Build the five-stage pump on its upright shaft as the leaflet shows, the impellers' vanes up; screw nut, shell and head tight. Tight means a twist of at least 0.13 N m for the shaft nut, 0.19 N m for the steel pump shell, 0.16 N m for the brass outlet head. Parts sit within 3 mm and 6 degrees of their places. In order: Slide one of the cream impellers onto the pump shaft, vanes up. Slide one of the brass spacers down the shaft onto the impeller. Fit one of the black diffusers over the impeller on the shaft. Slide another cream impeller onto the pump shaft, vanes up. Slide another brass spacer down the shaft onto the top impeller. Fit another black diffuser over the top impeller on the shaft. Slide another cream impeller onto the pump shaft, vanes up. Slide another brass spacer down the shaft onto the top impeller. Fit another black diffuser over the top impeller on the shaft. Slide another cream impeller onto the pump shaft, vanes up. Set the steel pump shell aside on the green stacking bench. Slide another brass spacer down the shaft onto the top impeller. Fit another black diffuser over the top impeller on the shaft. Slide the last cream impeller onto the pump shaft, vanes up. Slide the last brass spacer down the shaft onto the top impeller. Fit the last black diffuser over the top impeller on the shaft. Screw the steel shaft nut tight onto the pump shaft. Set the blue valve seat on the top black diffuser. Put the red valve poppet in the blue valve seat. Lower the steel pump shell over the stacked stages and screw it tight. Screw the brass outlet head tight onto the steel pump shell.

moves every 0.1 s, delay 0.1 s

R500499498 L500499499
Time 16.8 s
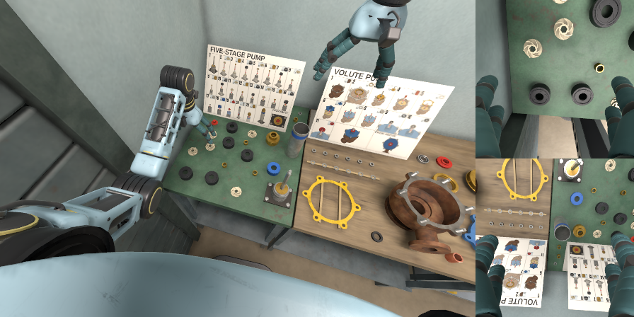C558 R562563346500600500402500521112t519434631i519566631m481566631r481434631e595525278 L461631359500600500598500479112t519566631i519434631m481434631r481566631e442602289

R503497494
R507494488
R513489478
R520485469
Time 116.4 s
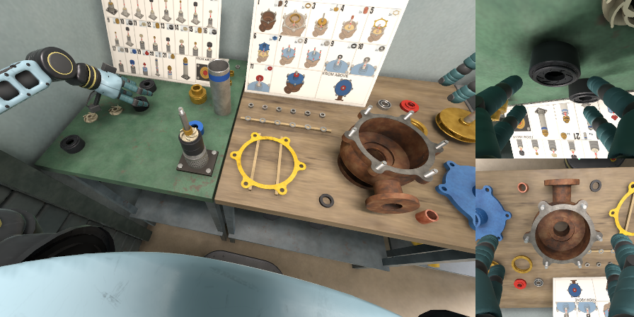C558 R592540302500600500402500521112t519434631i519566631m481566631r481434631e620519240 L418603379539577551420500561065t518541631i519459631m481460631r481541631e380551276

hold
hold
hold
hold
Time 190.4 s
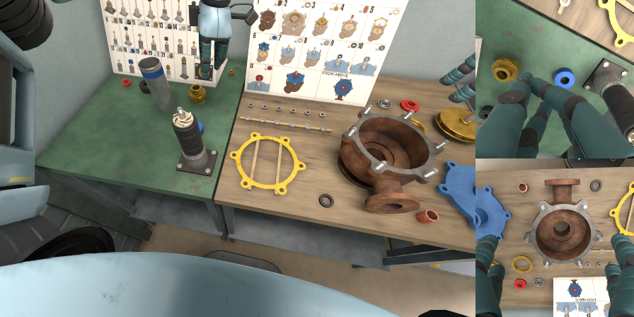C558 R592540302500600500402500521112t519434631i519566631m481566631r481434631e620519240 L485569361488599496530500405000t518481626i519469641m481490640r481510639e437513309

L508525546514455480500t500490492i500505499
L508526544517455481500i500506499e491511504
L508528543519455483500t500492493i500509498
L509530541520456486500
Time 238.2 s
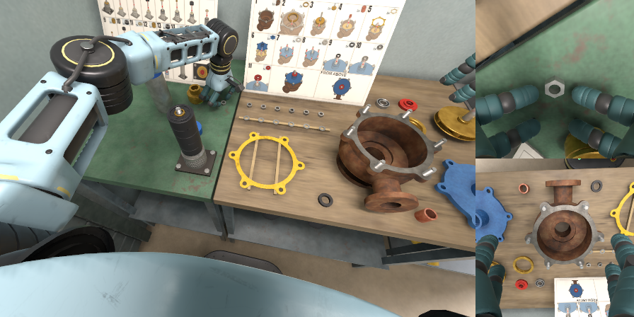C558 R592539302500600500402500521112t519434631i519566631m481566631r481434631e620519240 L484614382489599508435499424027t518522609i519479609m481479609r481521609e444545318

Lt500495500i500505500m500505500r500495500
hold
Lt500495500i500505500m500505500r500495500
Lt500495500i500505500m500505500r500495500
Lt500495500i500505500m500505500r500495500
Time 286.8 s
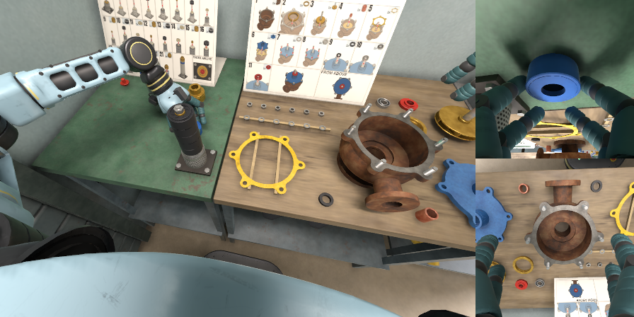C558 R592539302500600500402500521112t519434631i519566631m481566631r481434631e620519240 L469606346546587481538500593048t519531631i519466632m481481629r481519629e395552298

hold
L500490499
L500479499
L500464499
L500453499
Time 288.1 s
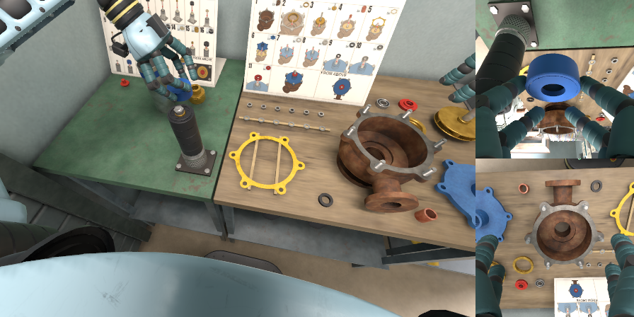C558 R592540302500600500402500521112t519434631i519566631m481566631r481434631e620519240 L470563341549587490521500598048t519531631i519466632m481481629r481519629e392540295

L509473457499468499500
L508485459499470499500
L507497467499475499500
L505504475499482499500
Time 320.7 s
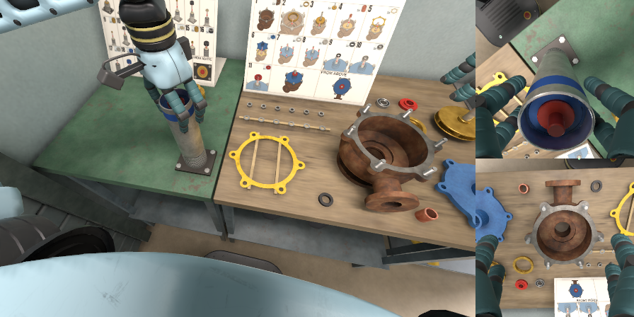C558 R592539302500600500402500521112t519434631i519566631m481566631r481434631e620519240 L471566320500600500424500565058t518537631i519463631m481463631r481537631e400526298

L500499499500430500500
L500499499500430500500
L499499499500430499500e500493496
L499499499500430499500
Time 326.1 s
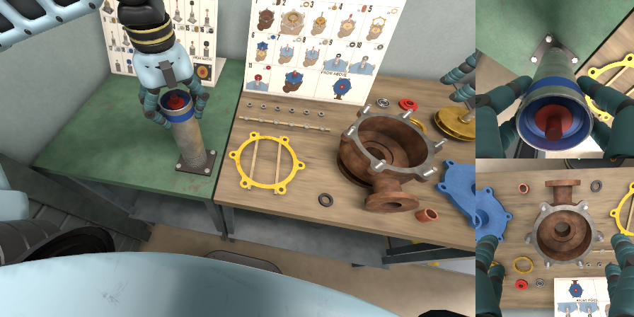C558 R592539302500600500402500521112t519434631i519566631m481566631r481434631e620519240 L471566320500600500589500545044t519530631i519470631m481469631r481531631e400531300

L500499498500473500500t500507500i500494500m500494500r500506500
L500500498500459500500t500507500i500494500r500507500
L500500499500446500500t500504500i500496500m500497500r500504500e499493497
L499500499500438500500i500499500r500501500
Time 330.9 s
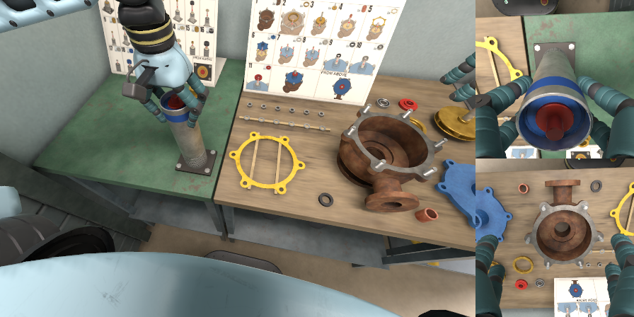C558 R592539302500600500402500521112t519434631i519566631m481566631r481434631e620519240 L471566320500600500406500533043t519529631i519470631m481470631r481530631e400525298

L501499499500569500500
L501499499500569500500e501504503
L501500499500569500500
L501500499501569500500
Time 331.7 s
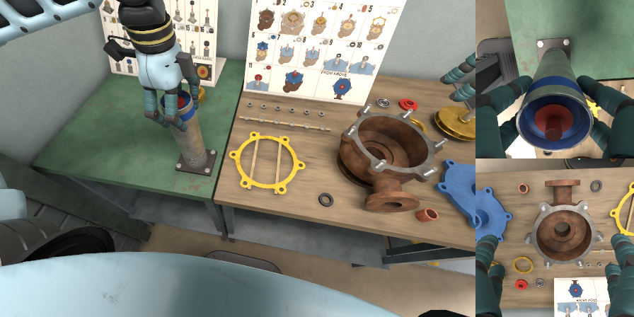C558 R592539302500600500402500521112t519434631i519566631m481566631r481434631e620519240 L471566320500600500536500593043t519529631i519470631m481470631r481530631e400529300

L501499498500556500500e502504503
L501499498500544500500
L501499498500532500500
L500499498500519500500
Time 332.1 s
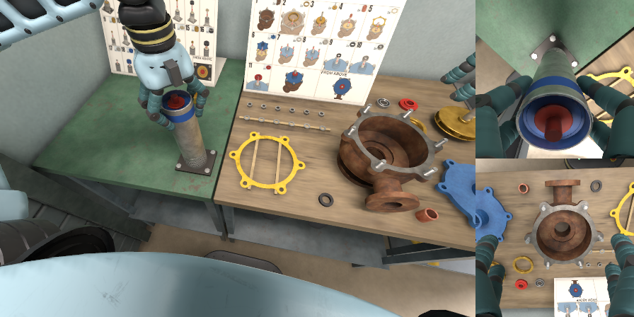C558 R592539302500600500402500521112t519434631i519566631m481566631r481434631e620519240 L471566320500600500583500556043t519529631i519470631m481470631r481530631e400531300

hold
hold
hold
hold
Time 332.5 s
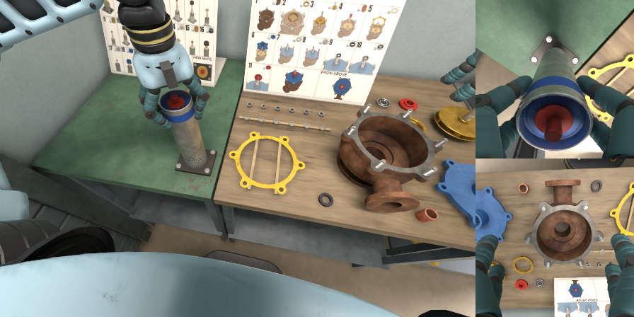C558 R592539302500600500402500521112t519434631i519566631m481566631r481434631e620519240 L471566320500600500589500545043t519529631i519470631m481470631r481530631e400532300

L500499498500498500500t499491498i500515496m500515496r500484496
L500499498500496500500t500497499i500505499m500505499r500495499
L500499498500492500500t500501500i500499500m500499500r500501500
L500499498500486500500t500503500i500497500m500497500r500503500
L500499498500473500500t500505500i500495500m500495500r500505500
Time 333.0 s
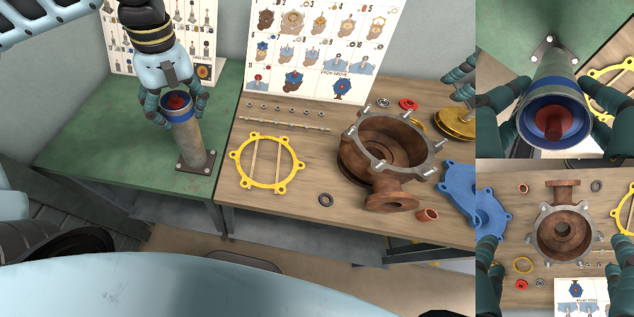C558 R592539302500600500402500521112t519434631i519566631m481566631r481434631e620519240 L471566320500600500587500550046t519531631i519469631m481468631r481531631e400532300

L500500498500460500500t500507500i500494500m500494500r500506500e500494498
L500500499500446500500t499506500i500495500m500496500
L500500499500438500500t499503500i500497500r500503500
L500499499500433500500i500499500r500501500
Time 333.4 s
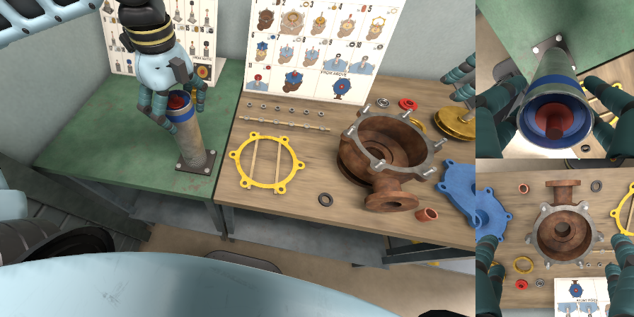C558 R592539302500600500402500521112t519434631i519566631m481566631r481434631e620519240 L471566320500600500562500579057t519537631i519464631m481463631r481536631e400530300

L500499499500432500500t500499500e500494498
L499500499500431500500
L499500499500431500500e499492496
L499500499500431500500
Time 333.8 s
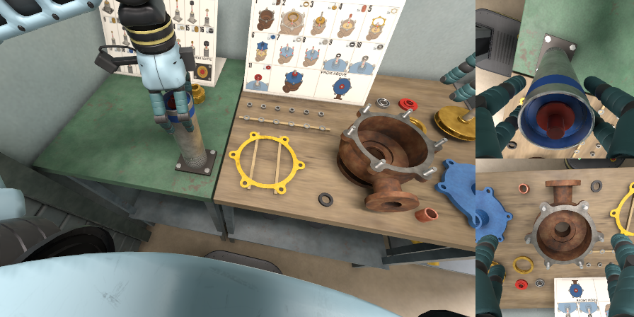C558 R592539302500600500402500521112t519434631i519566631m481566631r481434631e620519240 L471566320500600500478500598058t519537631i519463631m481463631r481537631e400529299

L500499500500431500500
L500499499500431500500e499493497
L500499499500431499500
L500499499500431499500
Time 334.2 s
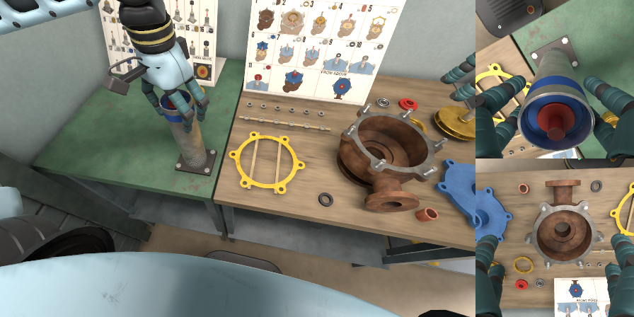C558 R592539302500600500402500521112t519434631i519566631m481566631r481434631e620519240 L471566320500600500415500552058t519537631i519463631m481463631r481537631e400526298

L499500499500431500500e500493497
L499500499499431500500
L499500499499431500500
L500499499500431499500e500492496
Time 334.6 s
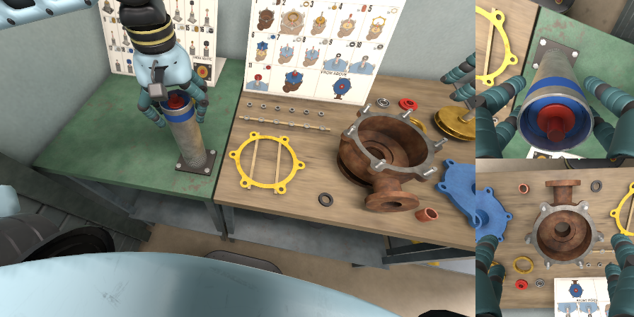C558 R592539302500600500402500521112t519434631i519566631m481566631r481434631e620519240 L471566320500600500403500475058t519537631i519463631m481463631r481537631e399524297

L500499499500431500500
L499499499500432500500
L499499499500432500500
L499500499500437500500e500493496
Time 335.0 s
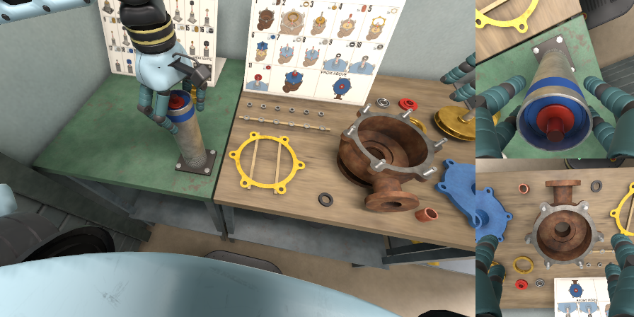C558 R592539302500600500402500521112t519434631i519566631m481566631r481434631e620519240 L471566320500600500450500413058t519537631i519463631m481463631r481537631e400522296

L500500499500444500500
L500500499500456500500
L500499499500469500500
L499499499501482499500
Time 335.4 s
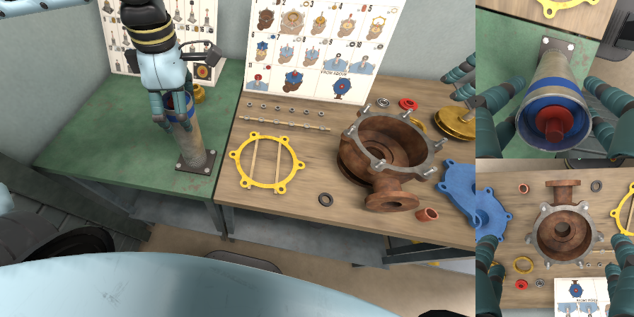C558 R592539302500600500402500521112t519434631i519566631m481566631r481434631e620519240 L472566320500600500510500400058t519537631i519463631m481463631r481537631e400520295

hold
hold
L500500499500499500500
hold
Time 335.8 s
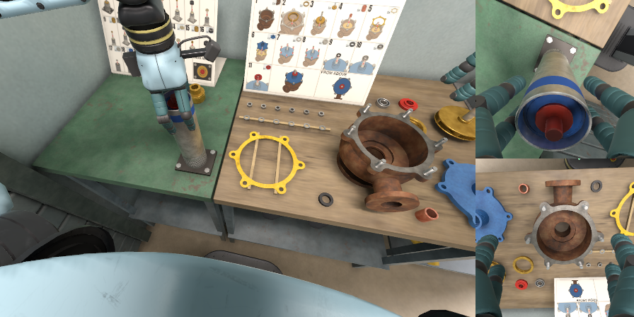C558 R592539302500600500402500521112t519434631i519566631m481566631r481434631e620519240 L471566320501600501521500402058t519537631i519463631m481463631r481537631e399519295

hold
hold
L499499499500502500500t500488500i500512500m500512500r500488500
L499499499500503500500
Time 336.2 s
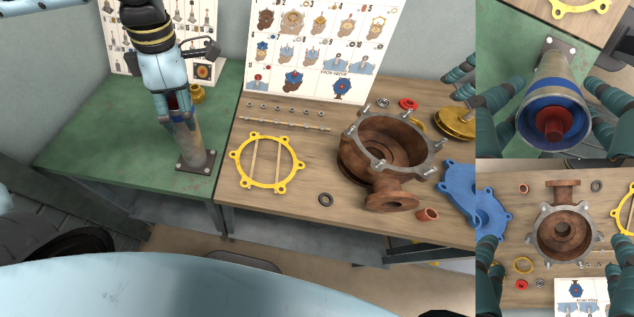C558 R592539302500600500402500521112t519434631i519566631m481566631r481434631e620519240 L472566320501600500521500402058t519537631i519463631m481463631r481537631e399519295

L499499499500504500500t500488500i500512500m500512500r500488500
L499500499500505500500t500499500i500502499m500502499r500498499
L499500499500508500500t500495499i500510498m500510498r500491498
L499500499500513500500t500490497i500518495m500518495r500483495
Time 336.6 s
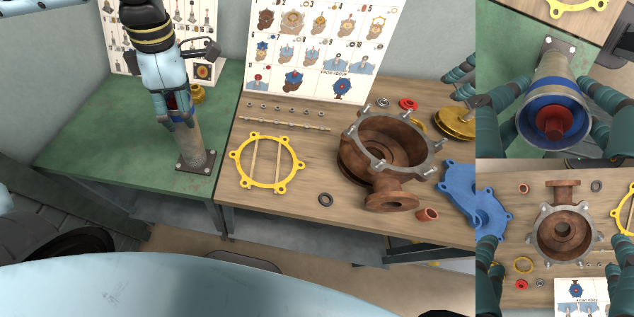C558 R592539302500600500402500521112t519434631i519566631m481566631r481434631e620519240 L471566320500600500516500401045t519530631i519468632m481467632r481531632e399519295

L500500499500526500500t500486496i500522494m500523494r500478494e501500501
L500500499500540500500m500522494
L499499499500553500500
L499499499500561500500t499488497
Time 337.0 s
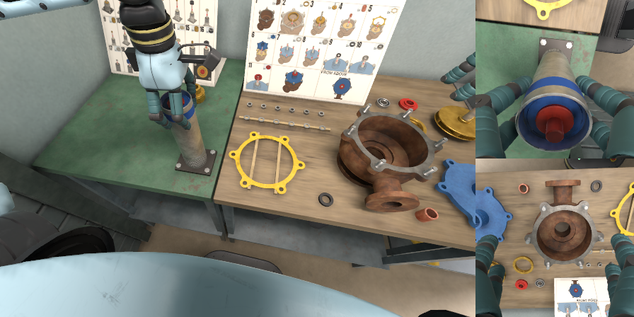C558 R592539302500600500402500521112t519434631i519566631m481566631r481434631e620519240 L472566320500600500484500401042t519528631i519470631m481469631r481530631e400520295

L499499499500565500500e500506504
L500499499500567500500
L500499499500567500500
L500499499500567500500e499506503
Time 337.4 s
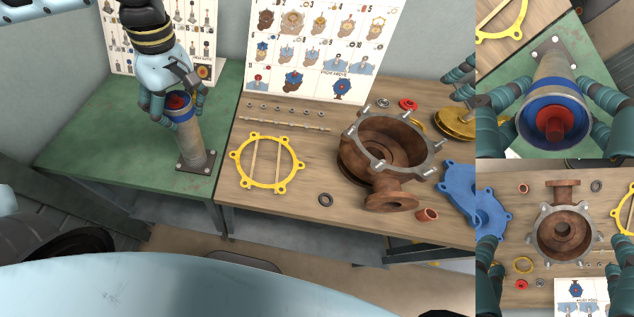C558 R592539302500600500402500521112t519434631i519566631m481566631r481434631e620519240 L471567320500600500421500439042t519528631i519470631m481469631r481530631e399523296

L500499499500567500500
L500499499500568500500
L500499499500568500500e500506503
L500499499500567500500
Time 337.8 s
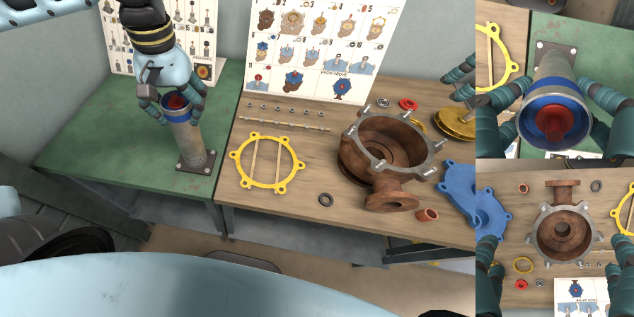C558 R592539302500600500402500521112t519434631i519566631m481566631r481434631e620519240 L471567320500600500401500512042t519528631i519470631m481469631r481530631e400525297

L500499499500567500500
L500499499500567500500e501505503
L500499499500567500500
L500499499500567500500
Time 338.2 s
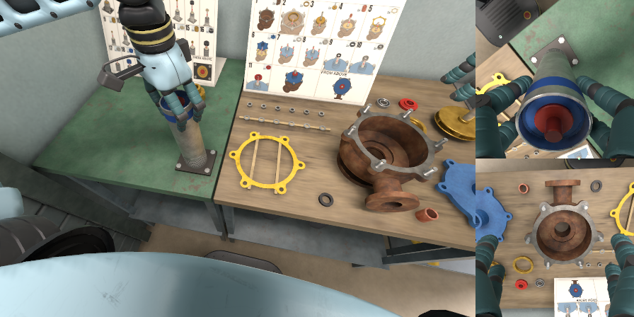C558 R592539302500600500402500521112t519434631i519566631m481566631r481434631e620519240 L471567320500600500431500572042t519528631i519470631m481469631r481530631e400527298

L500499499500567500500e501505503
L500499499500567499500
L500499498500563499500
L500499498500558500500e500504502
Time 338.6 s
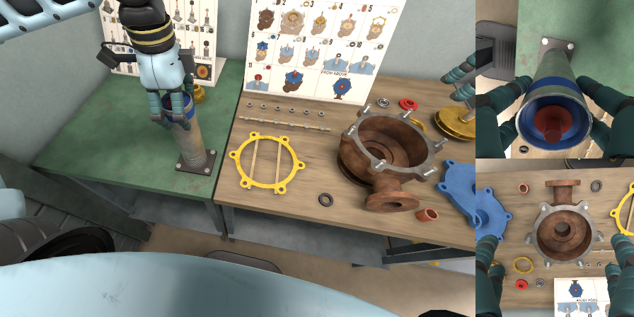C558 R592539302500600500402500521112t519434631i519566631m481566631r481434631e620519240 L471567320500600500511500599042t519528631i519470631m481469631r481530631e400529299

L500499498501549500500
L500499498501541500500
L500499498500531500500
L500499498500524500500
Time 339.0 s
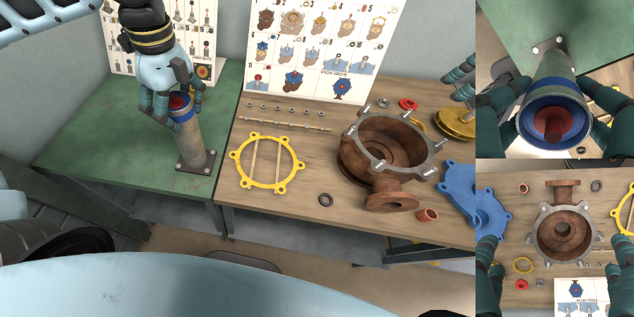C558 R592539302500600500402500521112t519434631i519566631m481566631r481434631e620519240 L471567320500600500558500581042t519529631i519470631m481469631r481530631e400530300

L500499498500517500500
L500499498500513500500
hold
hold
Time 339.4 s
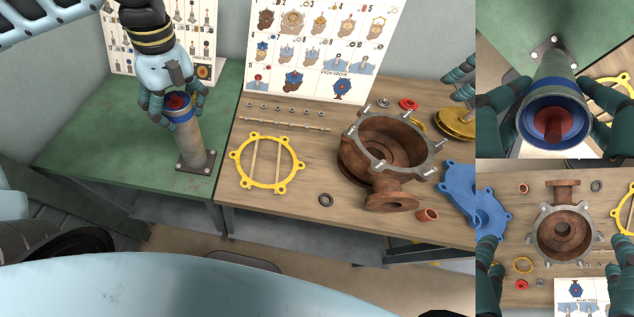C558 R592539302500600500402500521112t519434631i519566631m481566631r481434631e620519240 L471567320500600500576500565042t519529631i519470631m481469631r481530631e400531300

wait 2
Lt499491498i500515497m500515497r500484497
L500498498t500497499i500505499m500505499r500495499
L500497498t500501500i500499500m500499500r500501500
L500495498t500503500i500497500m500497500r500503500
L500486498t500505500i500495500m500495500r500505500
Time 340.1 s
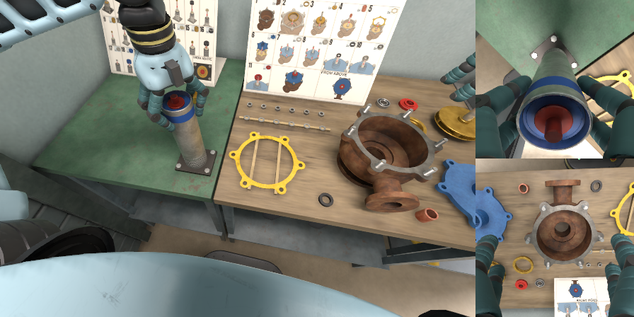C558 R592539302500600500402500521112t519434631i519566631m481566631r481434631e620519240 L471567320500600500577500563045t519530631i519469631m481468631r481532631e400531300

L500476499t499512500i500489500m500489500r500511500
L499465501500499500500t499512500m500491500r500509500e507485501
L499459506500497500500t499507500i500494500m500494500r500506500e509482501
L498462514500492500500t500501500m500499500
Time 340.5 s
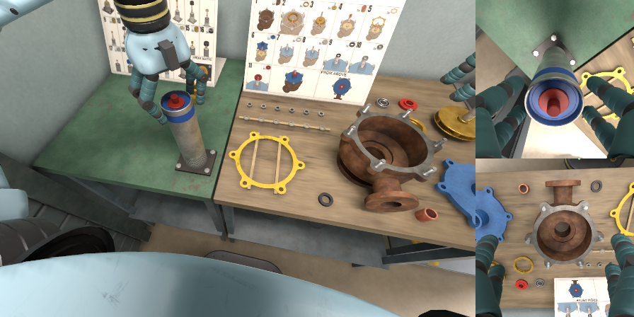C558 R592539302500600500402500521112t519434631i519566631m481566631r481434631e620519240 L471558321500600500577500564066t519542631i519459631m481459631r481540631e401529301

L497471524500486500500
L495485539500477500500
L494498552500469500500
L492512562500464500500e515502511
